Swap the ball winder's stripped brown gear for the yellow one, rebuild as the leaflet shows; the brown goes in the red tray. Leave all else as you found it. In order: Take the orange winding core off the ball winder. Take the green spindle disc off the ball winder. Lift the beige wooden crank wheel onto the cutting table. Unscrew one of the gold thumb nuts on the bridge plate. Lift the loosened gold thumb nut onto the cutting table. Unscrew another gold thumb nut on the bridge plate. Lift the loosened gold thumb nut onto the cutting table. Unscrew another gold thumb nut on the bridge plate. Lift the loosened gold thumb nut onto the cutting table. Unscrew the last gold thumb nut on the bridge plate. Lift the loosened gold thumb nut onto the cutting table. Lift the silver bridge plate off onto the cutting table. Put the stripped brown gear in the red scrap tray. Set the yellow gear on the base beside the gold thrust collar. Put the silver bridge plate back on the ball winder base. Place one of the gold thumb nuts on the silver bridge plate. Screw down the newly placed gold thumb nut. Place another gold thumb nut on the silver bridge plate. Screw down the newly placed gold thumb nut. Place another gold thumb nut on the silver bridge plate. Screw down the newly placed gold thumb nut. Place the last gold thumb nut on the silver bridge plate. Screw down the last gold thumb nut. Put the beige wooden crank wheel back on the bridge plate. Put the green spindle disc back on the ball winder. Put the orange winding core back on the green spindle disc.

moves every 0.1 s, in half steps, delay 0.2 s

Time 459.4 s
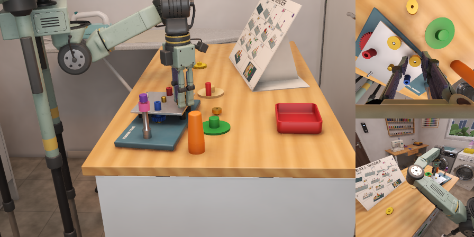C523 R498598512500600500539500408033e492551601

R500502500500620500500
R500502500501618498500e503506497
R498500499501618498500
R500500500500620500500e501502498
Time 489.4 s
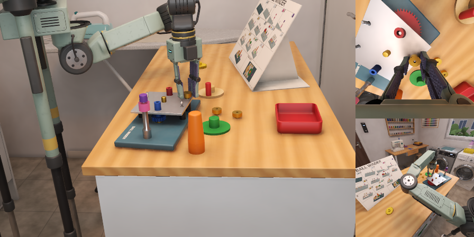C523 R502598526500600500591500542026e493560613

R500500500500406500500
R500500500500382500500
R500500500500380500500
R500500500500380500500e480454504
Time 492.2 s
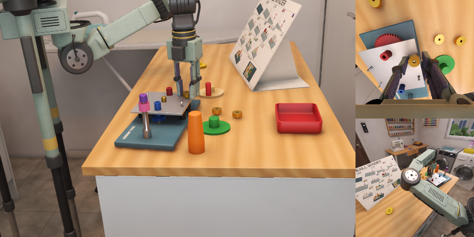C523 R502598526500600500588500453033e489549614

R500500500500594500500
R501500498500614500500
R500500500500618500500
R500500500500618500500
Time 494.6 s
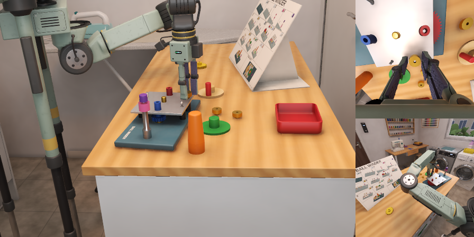C523 R502598526500600500548500588033e493558613

hold
hold
R500500500500490500492
R500500500500450500500
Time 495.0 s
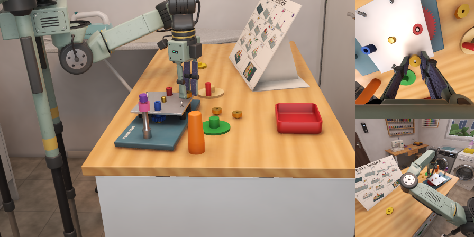C523 R501598526500600500558500582026e493558613

R500500500500406500500
R500500500500386500500
R500500500500384500500
R500500500500382500500e490476502
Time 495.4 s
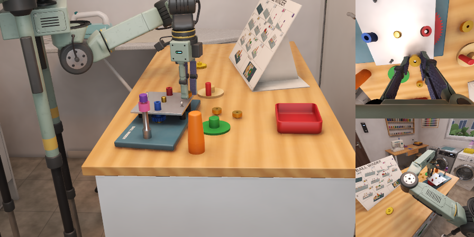C523 R502598526500600500525500597026e491555614

R500500500500382500500e493486502
R500500500500382500500e499498502
R500500500500382500500e498496499
R498500499500382500500e501502498
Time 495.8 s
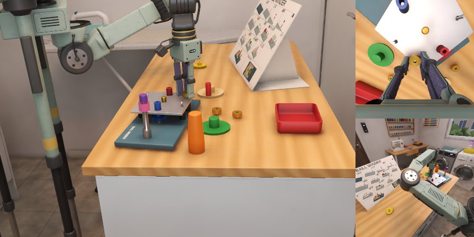C523 R502598526500600500442500582026e489549615

R498500499500378500500e498498499
R500500497500382500500e503508500
R500500497500382500500e500498500
R500500497500382500500e503504500
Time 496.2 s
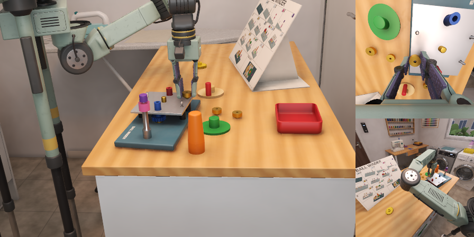C523 R502598526500600500400500508026e489549614

R500500497498380499500
R500500497498384499500e500502500
R501500498498382499500e500500500
R501500498500380500500e503506500
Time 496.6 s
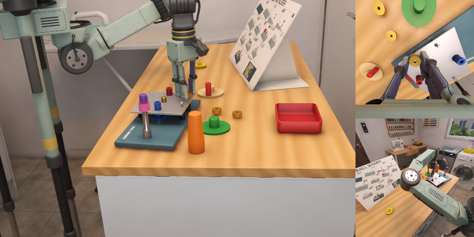C523 R501598526500600500431500428026e489549614

R501500498500380500500e497494500
R503500497498380499500e501502498
R503500497500384500500e503504497
R503500497500384500500e503506500
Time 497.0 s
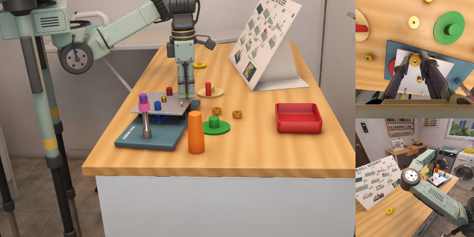C523 R501598526500600500512500401026e489549615

R501500498500390500500
R501498498500430497500e493486502
R503496500500476497500
R503496500500496500500
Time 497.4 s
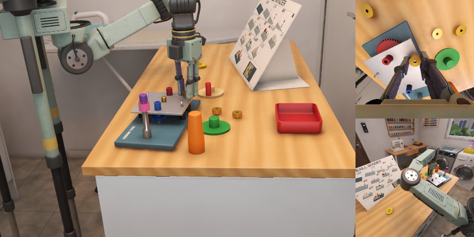C523 R501598526499600500583501444026e489548614

hold
hold
hold
R500490500498510499500
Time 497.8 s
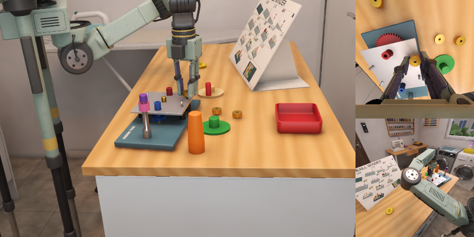C523 R501597526499600500588501453026e488548614

R502478501498522499500
R505462504500532500500
R515454510500534500500
R538462530500536500500
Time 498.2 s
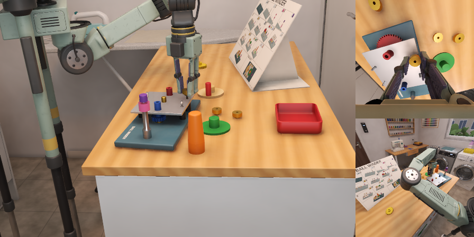C523 R501595526500600500585500447026e488547615

R559480551500538500500
R568514559500538500500
R567544555501536498500
R563562552501536498500
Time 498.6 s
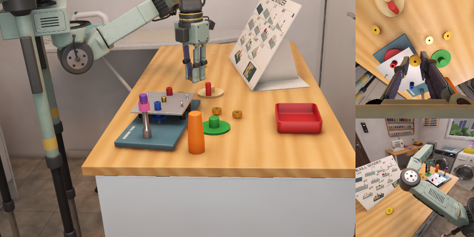C523 R509587532500600499567500426026e488548617

R555570547501536498500e509554529
R535574530501538498500
R512568510500536500500
R503552503500532500500
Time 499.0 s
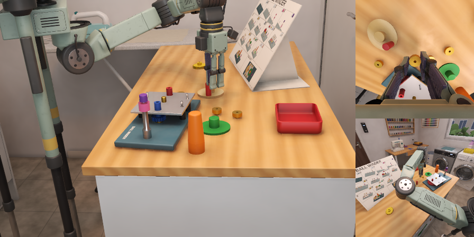C523 R523599543500600500545500411026e489559625

R502532501500524500500
R500518500498514499500
R498510499
hold
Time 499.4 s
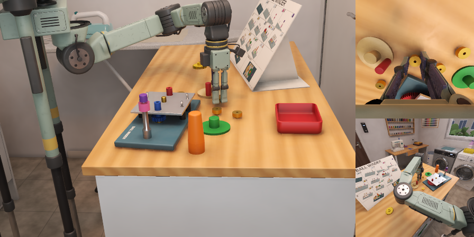C523 R524611545499600500523500403026e491566627

R500502500500500500512
hold
hold
hold
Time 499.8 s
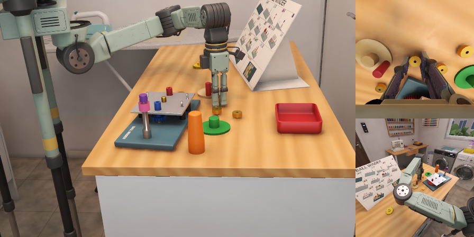C523 R524612545500600499521499402026e491567627

hold
hold
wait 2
R500484500
R498464499502502501488
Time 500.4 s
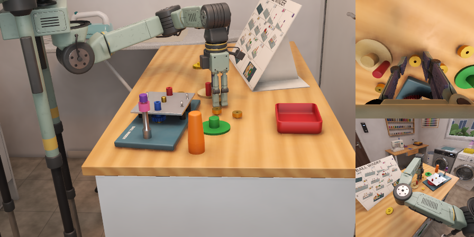C523 R524612545500600499521499402038e491567627

R493440496502508501500
R484426491500514500500e486440488
R461434477500520500500e485438487
R435448462500522500500e493458481
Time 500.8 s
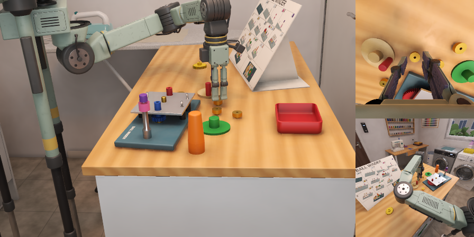C523 R524605544499600500518500402034e490563626

R420462452500524500500e500476476
R415468451500524500500e501478472
R415472451500524500500e503480466
R414476450500524500500e506484463
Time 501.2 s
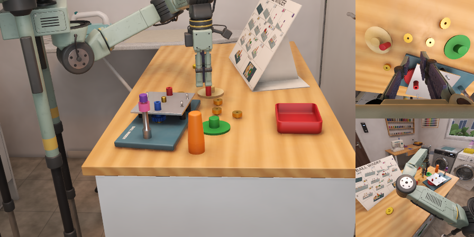C523 R512593537500600500503500400026e488553622

R417490452502524501500
R423508455500522503500
R442532466499518502500
R470548482499514502500
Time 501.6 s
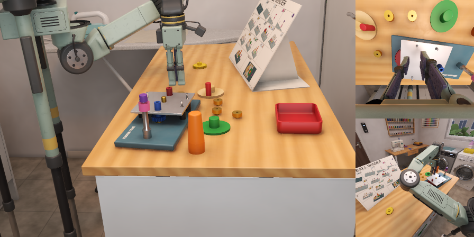C523 R493588527501600501485501401026e489549615

R488544495
R497528497
R500516500
hold
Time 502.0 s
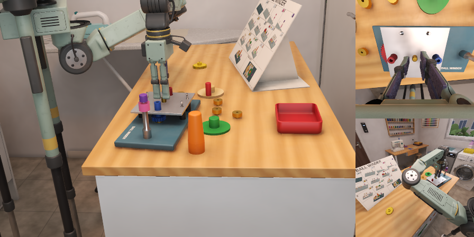C523 R485596522500600500474500403026e491552611

R502504501
R500502500
hold
hold
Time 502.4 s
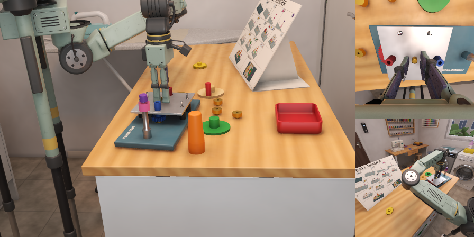C523 R485599522500600500475500403026e491553611

R500500500
R500502500
R502504501500500500474
hold
R500500500
hold
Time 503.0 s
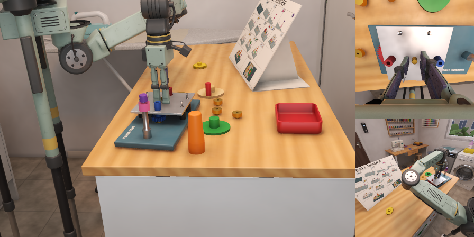C523 R485599522500600500475500403026e491553611

hold
hold
hold
hold
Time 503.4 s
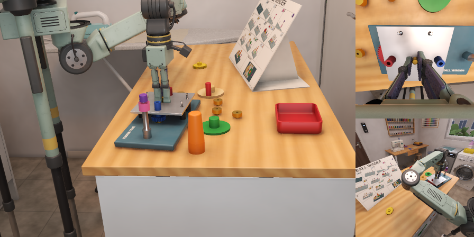C523 R485599522500600500475500403012e491553611

R500498500
R500496500
R500492500
R500488500
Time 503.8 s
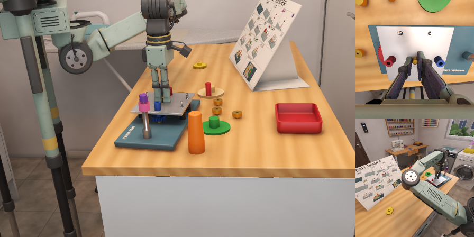C523 R485599522500600500475500403012e491553611

R500486500
R500488500
R500484500
R500484500
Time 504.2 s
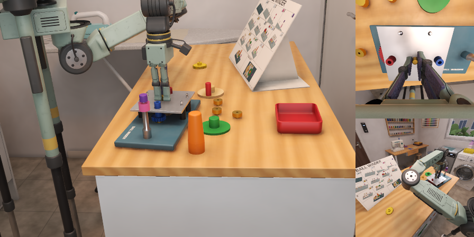C523 R485598522500600500475500403012e491552611

R500486500
R500488500
R500486500
R498486499
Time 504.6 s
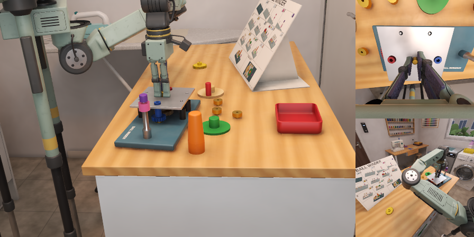C523 R485595522500600500475500403012e491551611

R498486499
R500486500
R500488500
hold
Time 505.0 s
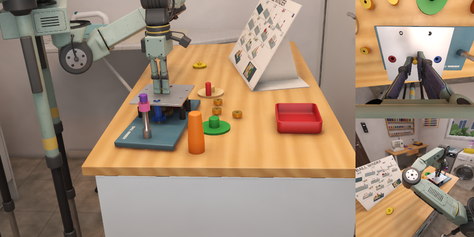C523 R485593522500600500475500403012e490550611

hold
hold
R500482506
R501466514
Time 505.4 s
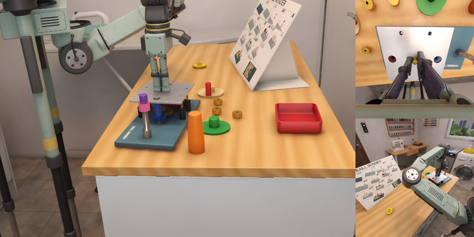C523 R485591522500600500475500403012e490549611

R506462542e490498533
R511472573
R516492592
R516506601
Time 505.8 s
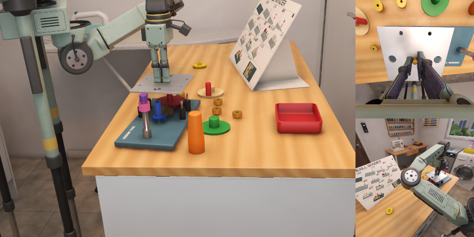C523 R486586528500600500475500403012e489548614

R515512605
R516512604e451508597
R516512604e442506598
R516514604e436504590
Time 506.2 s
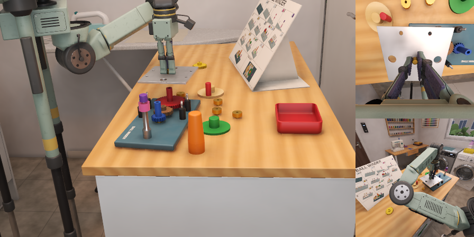C523 R490587550500600499475499403012e483553633

R516520601e431504583
R515528600e431514578
R514532594e427508569
R516538595501498498500e427516564
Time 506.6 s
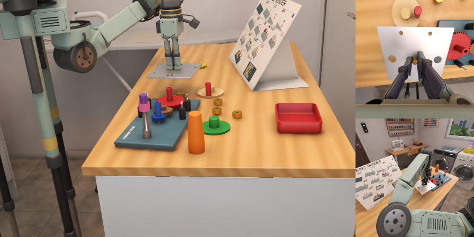C523 R493591572500600500475500403012e470554654

R516542595e425512557
R514546591e426512550
R512542579e441516539
R507540559
